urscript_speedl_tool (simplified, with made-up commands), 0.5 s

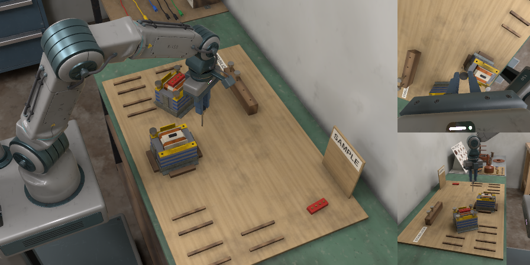R 5 937 910, 1 100 0, -57 1 -82, 21. Base. Camera 1138, 0 76 66, 100 1 0

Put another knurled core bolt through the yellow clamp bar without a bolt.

speedl(in_tool([-0.002, 0.090, 0.007, 0.00, 0.00, -0.75]), a=5)
rq_move(230)
set_base([0.000, 0.000, 0.000])
